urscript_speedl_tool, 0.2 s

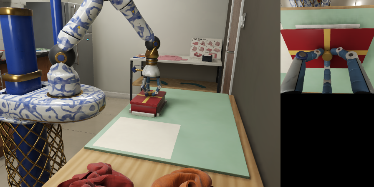R 56 335 1123, -3 100 -2, 74 3 68, 22, tips 0 -19 146, 17 9 146, -16 10 146. Base. Camera 424, 1 29 96, 100 -2 0

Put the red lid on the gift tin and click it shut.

speedl(in_tool([0.000, 0.001, 0.026, 0.00, 0.00, 0.00]), a=5)
rq_move(244)
set_thumb([0.000, 0.000, 0.000])
set_index([0.000, 0.000, 0.000])
set_middle([0.000, 0.000, 0.000])
set_base([0.000, 0.000, 0.00])
